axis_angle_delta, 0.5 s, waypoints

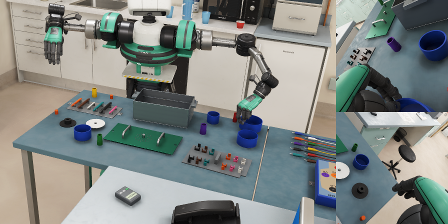R 449 -329 1117, 0 1 -100, 97 26 0, 96, tips 15 -12 123, 21 106 124, 4 106 125, -13 107 122, -28 104 102. L 416 544 906, 1 0 -100, -60 80 0, 0, tips 15 -42 124, 24 -52 126, 7 -53 125, -10 -40 61, -21 -40 56. Base. Camera 2094 465 1750, -88 -14 -45, -19 98 6

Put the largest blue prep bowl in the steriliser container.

right position: 0.0 0.0 0.0; thumb: 0.0 0.0 0.0; ring: 0.0 0.0 0.0
left position: -0.4 -6.4 6.5; rotation: -0.91 0.16 -0.39 0.6; gripper: 0.0; thumb: 0.2 -1.7 -0.6; index: -0.2 0.9 -0.4; middle: -0.1 0.8 -0.4; ring: 0.0 -0.1 -0.5; little: 0.0 -0.1 -0.3
